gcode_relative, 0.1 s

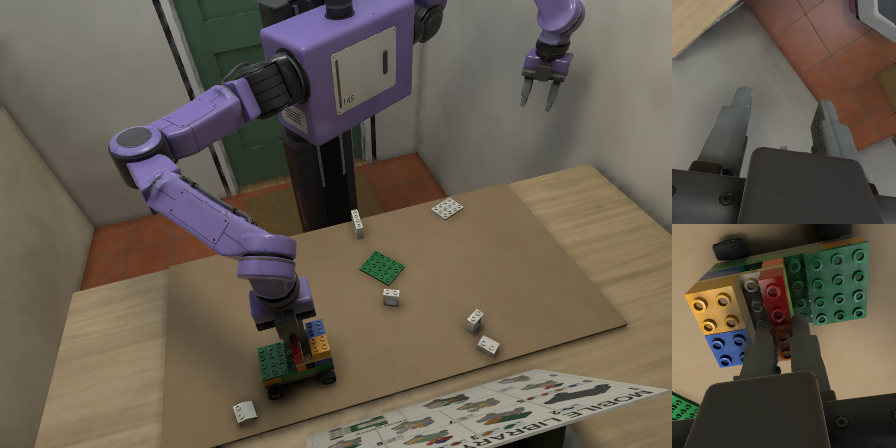R 457 -492 108, 0 0 -100, -44 -90 0, 14. L 396 328 176, 0 0 -100, -95 -30 0, 48. Base. Camera 829 -623 754, -58 39 -71, 64 76 -10

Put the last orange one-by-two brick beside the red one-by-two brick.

T1 G91 G1 X0.2 Y-0.2 Z-1.7 A0.0 B0.0 C0.0 S0.5
